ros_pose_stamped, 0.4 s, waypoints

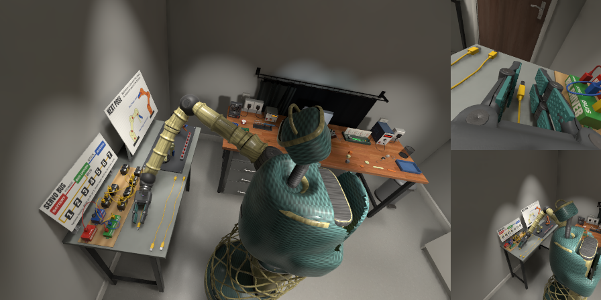R 697 -30 35, -3 96 -26, 100 3 -1, 27. Base. Camera 400 503 1140, -10 -71 -70, -99 -1 15
pose: {position: {x: 0.6966, y: -0.0301, z: 0.0352}, orientation: {x: -0.556, y: -0.568, z: -0.422, w: 0.437}}
gripper: {position: 0.0271}
base: {forward: 0.0000, left: 0.0000, turn_left: 0.000}

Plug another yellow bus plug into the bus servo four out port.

pose: {position: {x: 0.6972, y: -0.0249, z: 0.0271}, orientation: {x: -0.556, y: -0.567, z: -0.422, w: 0.437}}
